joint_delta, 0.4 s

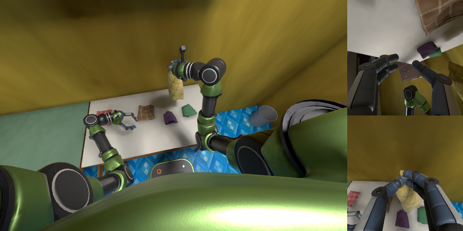R joints -3 16 143 45 -96 93, 571 -114 459, 87 12 -47, 13 -99 -1, 0, tips 0 -4 146, 12 5 147, -12 7 148. L joints 25 1 99 72 -95 141, 453 185 127, -18 -69 -70, 77 -54 34, 29, tips 0 24 145, 12 -22 147, -12 -22 147. Torso joints 647. Base. Head -11 63. Camera 101 -18 853, 44 -8 -89, -19 -98 0

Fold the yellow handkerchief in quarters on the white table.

R500499498499501499500t500514493i500490495m500488495 L499501498500501500501t500500500i500500500m500500500 B436579500 E500500
